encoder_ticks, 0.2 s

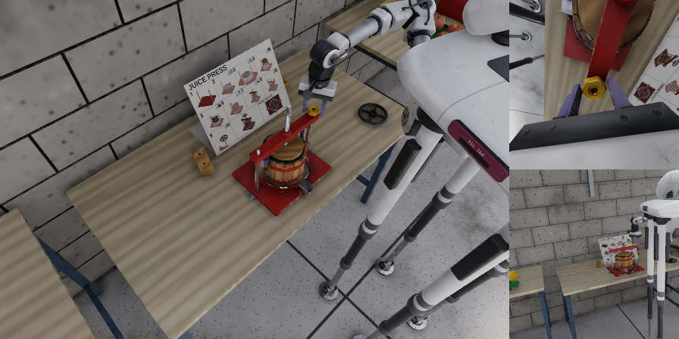R joints 31 110 -77 134 -67 85 145, 488 212 968, 0 0 -100, 65 76 0, 47. Torso joints 600. Base. Camera -228 721 1806, 54 -22 -81, -38 -93 0
2403,3297,1168,3577,1283,3012,3695,47,600,0,0,2048

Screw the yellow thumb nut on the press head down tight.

2403,3296,1168,3577,1283,3013,3692,48,600,0,0,2048
